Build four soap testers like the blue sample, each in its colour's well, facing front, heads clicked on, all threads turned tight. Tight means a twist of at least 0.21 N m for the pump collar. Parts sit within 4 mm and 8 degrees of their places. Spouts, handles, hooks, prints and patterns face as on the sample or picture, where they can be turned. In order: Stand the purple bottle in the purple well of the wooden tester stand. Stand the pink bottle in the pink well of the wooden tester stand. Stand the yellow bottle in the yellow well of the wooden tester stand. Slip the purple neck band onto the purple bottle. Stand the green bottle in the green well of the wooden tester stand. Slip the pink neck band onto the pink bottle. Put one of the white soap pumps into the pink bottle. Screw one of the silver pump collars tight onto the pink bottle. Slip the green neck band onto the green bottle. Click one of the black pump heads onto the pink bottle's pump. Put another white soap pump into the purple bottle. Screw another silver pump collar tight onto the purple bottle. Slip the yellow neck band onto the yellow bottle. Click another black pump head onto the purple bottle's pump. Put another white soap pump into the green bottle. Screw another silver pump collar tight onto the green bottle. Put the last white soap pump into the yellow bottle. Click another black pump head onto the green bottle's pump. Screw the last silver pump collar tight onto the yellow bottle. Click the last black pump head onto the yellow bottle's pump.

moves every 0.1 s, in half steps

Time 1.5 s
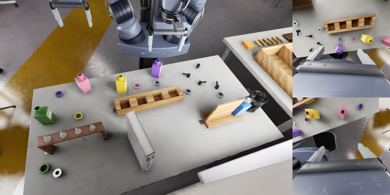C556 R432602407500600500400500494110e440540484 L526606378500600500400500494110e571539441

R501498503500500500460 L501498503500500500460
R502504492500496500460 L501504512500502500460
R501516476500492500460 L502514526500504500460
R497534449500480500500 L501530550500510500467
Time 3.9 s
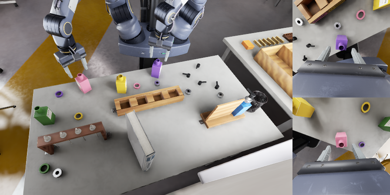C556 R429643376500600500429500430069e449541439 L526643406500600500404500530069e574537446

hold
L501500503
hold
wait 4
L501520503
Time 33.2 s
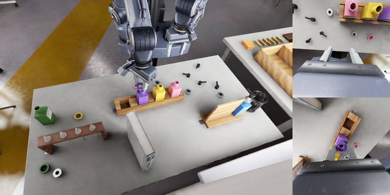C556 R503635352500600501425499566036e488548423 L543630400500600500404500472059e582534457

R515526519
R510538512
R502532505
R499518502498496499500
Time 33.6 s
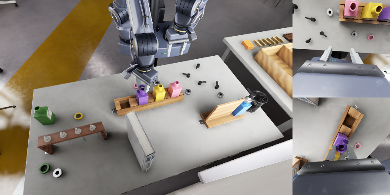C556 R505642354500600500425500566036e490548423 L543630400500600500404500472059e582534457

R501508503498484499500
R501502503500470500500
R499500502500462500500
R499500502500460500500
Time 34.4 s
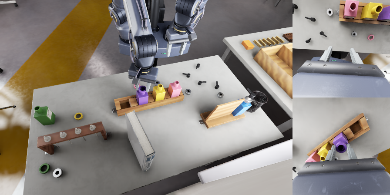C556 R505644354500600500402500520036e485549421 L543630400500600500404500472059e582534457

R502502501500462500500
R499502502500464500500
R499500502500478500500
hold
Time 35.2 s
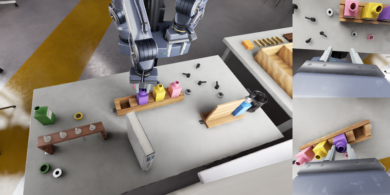C556 R505648354500600500400500499036e484550419 L543630400500600500404500472059e582534458

R499518502498500499510
R499508502
hold
hold
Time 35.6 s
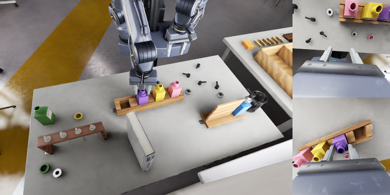C556 R505650354500600500400500499046e484551418 L543630400500600500404500472059e582534458

hold
hold
R501470503500500500504
R500436504
R494404508
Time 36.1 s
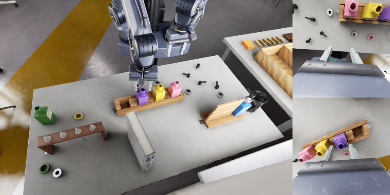C556 R505643355500600500400500499050e483548421 L543630400500600500404500472059e582534457

R485388517
R468390536
R451404556
R436428573
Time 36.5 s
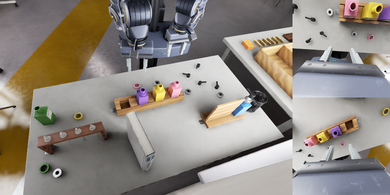C556 R497619363500600499400500499050e474540434 L543630400500600500404500472059e582534457

R427450582
R437472571
R455488553
R473498531
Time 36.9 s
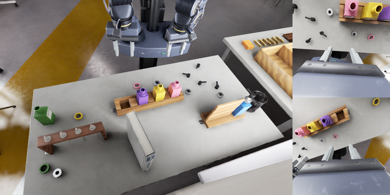C556 R484613377500600499400500499050e461535449 L543630400500600500404500472059e582534457

R486504518
hold
hold
hold
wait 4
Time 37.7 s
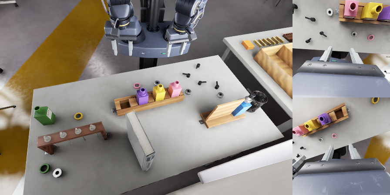C556 R484614378500600500400500499050e460535450 L543630400500600500404500472059e582534457

R501494503e507494499 L501494503
R501480503e507480499 L501480503e496480500
R504464502e504464497 L499464502e496464500
R501454503e501458498 L499454502e498456499
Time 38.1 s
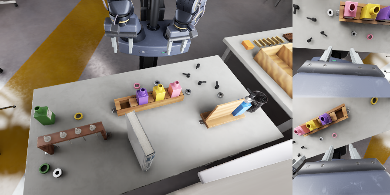C556 R484610378500600500400500499050e461531451 L543626400500600500404500472059e581530458

R499452502e501458498 L501452503e500458500
R499454502e501458498 L501454503e500458500
R501468503e502462496 L499468502e496462495
R501486503
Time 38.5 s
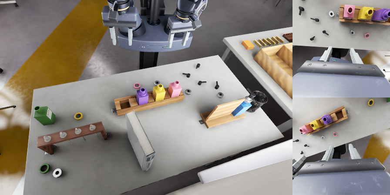C556 R484601378500600500400500499050e461522451 L543617400500600500404500472059e581521458

hold
hold
L501496503
hold
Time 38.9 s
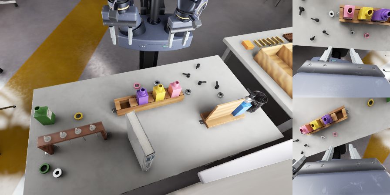C556 R484601378500600500400500499050e461521450 L543617400500600500404500472059e581521458

hold
B501494505
B504483514
B507471523
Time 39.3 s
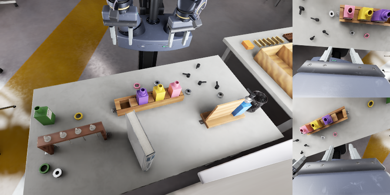C556 R484600377500600500400500497050e458521448 L543617400499600500404499470059e579521458

B510460531
B512452538
B514445545
B516441548
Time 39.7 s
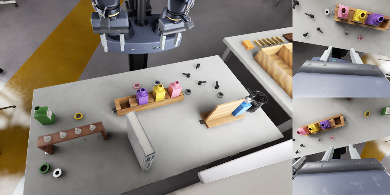C556 R476600366500600500401500486050e444521434 L532617396500600500408500460059e562521458

B516439549
B516439549
B516442547
B514447543
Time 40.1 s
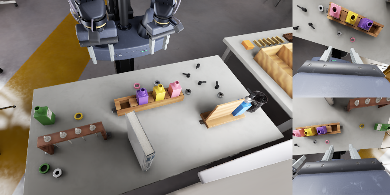C556 R469601351500600500404500471050e427521414 L520617388500600500415500447059e541521454

B512452538
B509462531
B507473522
B504484513
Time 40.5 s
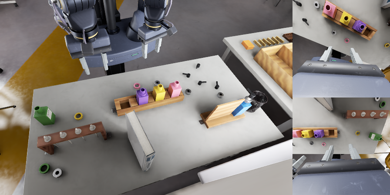C556 R465601341500600500407500463050e418521399 L513617383500600500421500439059e527520451

hold
hold
hold
hold
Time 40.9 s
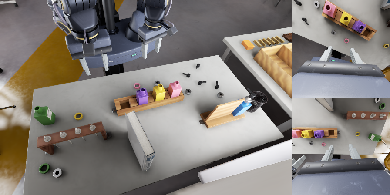C556 R466600340500600500408500461050e417521398 L513617383500600500421500438059e526520450

hold
hold
hold
R484504501500500500519 L512504513
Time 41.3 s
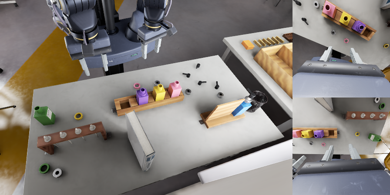C556 R466601339500600500408500461050e417521398 L512617382500600500421500438059e526520450

R463510497500502500500 L525512526
R435518491500504500500 L543526544
R410524488500506500500 L553540554
R391530485500508500500 L544548545
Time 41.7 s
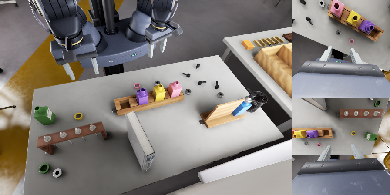C556 R455604338500600500407500463066e411521399 L519621389500600500421500438059e530520455

R389532484500508500500 L523544525
R387534483499508502500 L508532511
R387534485499510502500 L503518504
R387536485500510500500 L501508503
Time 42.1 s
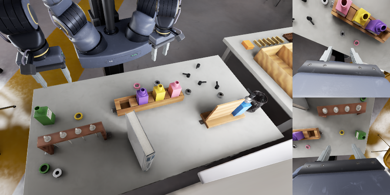C556 R428612333500600500405500470069e404522401 L524630394500600500421500438059e531521453

R389542484500510500500
R397552486499510502500
R408566487499510502500
R427580490499508502500
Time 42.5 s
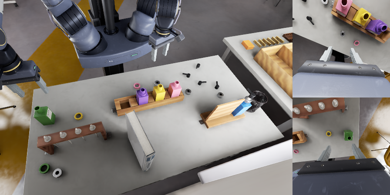C556 R405624330500600501403500477069e405524396 L524630394500600500421500438059e531521453

R447586493499506502500
R468574497498504499500
R486558502498504499500
R496534503
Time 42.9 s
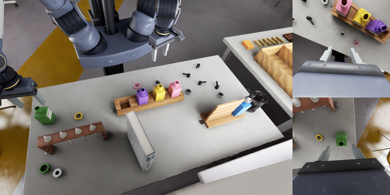C556 R397639329501600500402501481069e408528384 L524630394500600500421500438059e531521453

R501516503
R501504503
hold
hold
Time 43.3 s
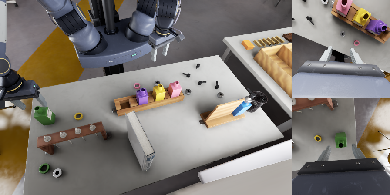C556 R397643329500600500402500481069e408528383 L524630394500600500421500438059e531521453

hold
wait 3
R502518501
R502540501500498500500
R500556500
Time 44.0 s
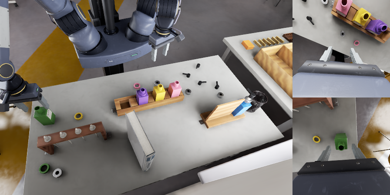C556 R397649329500600500402500481069e409530379 L524630394500600500421500438059e531521453

R500558500
R501542503
R501522503e510512480
R501508503e509506491
